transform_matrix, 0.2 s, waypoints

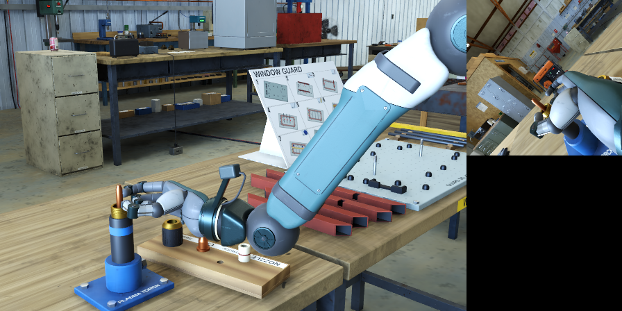R 693 214 150, 60 80 4, 80 -60 -2, 28, tips 16 17 108, 16 77 109, 6 43 73. Camera 79 703 420, 61 -75 -25, -78 -63 0
matrix: -0.013 0.798 0.603 0.693 -0.045 -0.603 0.796 0.214 0.999 -0.017 0.044 0.150; gripper: 0.028; thumb: 0.016 0.017 0.108; index: 0.016 0.077 0.109; middle: 0.006 0.043 0.073

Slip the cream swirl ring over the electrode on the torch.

matrix: 0.010 0.787 0.617 0.685 0.052 -0.616 0.786 0.204 0.999 0.024 -0.047 0.154; gripper: 0.031; thumb: 0.016 0.015 0.108; index: 0.016 0.079 0.109
